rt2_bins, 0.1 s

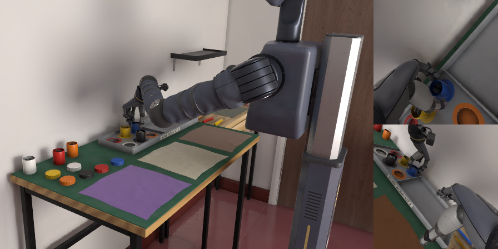R 496 -283 122, 27 12 -96, 87 41 29, 96, tips 15 -12 123, 21 106 124, 4 106 125, -13 107 122, -28 104 102. L 672 -70 52, -1 0 -100, -95 30 0, 52, tips 15 -14 124, 23 -80 125, 6 -80 125, -10 -41 66, -21 -39 59. Base. Camera -226 1129 541, 45 -84 -31, -87 -49 5

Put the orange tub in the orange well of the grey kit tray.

0 128 128 128 128 128 128 0 128 128 128 128 128 128 128 128 128 128 128 128 128 128 128 128 128 134 128 128 128 118 128 128 128 128 128 128 128 128 128 128 128 128 128 128 128 128 128 128
